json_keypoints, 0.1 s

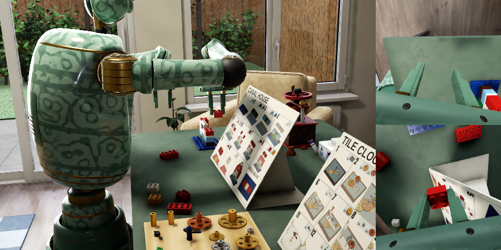R 477 -65 177, -6 -15 -99, 97 -25 -2, 30. L 417 322 130, -1 1 -100, 87 -50 -1, 48. Base. Camera -221 -1398 560, 38 88 -27, 91 -41 -4
{"right": {"points": [483.4, -47.3, 296.0, 452.3, -58.8, 177.9, 501.2, -71.4, 177.1]}, "left": {"points": [418.3, 320.7, 250.3, 447.0, 305.1, 129.9, 387.8, 339.3, 130.8]}, "base": [0.0, 0.0, 0.000]}

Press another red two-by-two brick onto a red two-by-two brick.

{"right": {"points": [493.4, 0.0, 273.5, 478.3, -14.5, 154.8, 498.3, -19.7, 154.7]}, "left": {"points": [418.2, 320.8, 250.3, 446.9, 305.0, 129.9, 387.7, 339.3, 130.7]}, "base": [0.0, 0.1, 0.000]}
